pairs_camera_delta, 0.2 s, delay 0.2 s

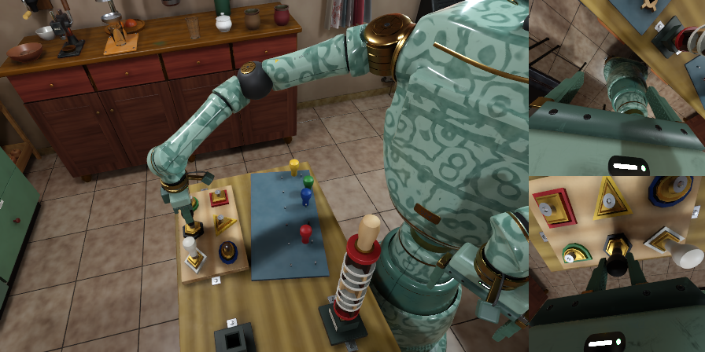R -219 108 918, 7 70 71, 30 66 -69, 33. L 358 233 574, 3 72 69, -63 -52 58, 110. Base. Camera 810, -6 -71 -70

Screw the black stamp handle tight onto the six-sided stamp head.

R: position x=+0 y=+0 z=+0 rotation rx=+1.8 ry=+21.8 rz=+22.3 grip=-10
